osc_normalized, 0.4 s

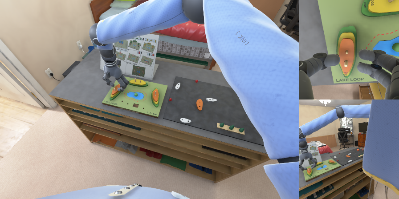R 700 343 64, -1 0 -100, -23 -97 0, 35, tips 0 -30 159, 15 28 160, -15 28 160. Base. Camera 133 16 718, 61 12 -78, 20 -98 0

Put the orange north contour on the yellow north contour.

[0.010, -0.545, 0.126, 0.007, -0.008, 0.041, 0.53, 0.000, 0.000, 0.000, 0.000, 0.000, 0.000, 0.000, 0.000, 0.000, 0.000, 0.000, 0.000]
